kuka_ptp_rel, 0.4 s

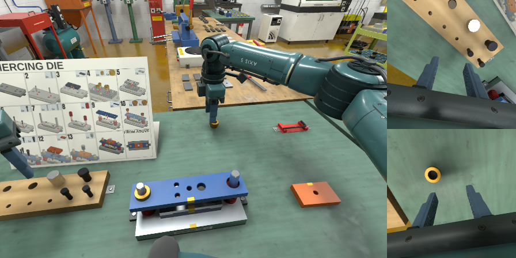R joints 93 20 -91 61 -88 92 -50, 586 -136 85, 0 -1 -100, -100 -1 0, 51. L joints 101 73 -82 125 -77 103 -97, 347 297 151, 1 1 -100, 49 -87 0, 44. Torso joints 339. Base. Head -8 40. Camera 113 -12 427, 76 -11 -64, -14 -99 0

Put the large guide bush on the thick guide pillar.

R: PTP_REL {A1 -2.55, A2 -3.27, A3 -0.86, A4 -12.16, A5 -1.25, A6 -2.44, A7 -8.89}
L: PTP_REL {A1 0.02, A2 0.00, A3 0.01, A4 0.04, A5 0.01, A6 0.01, A7 0.05}
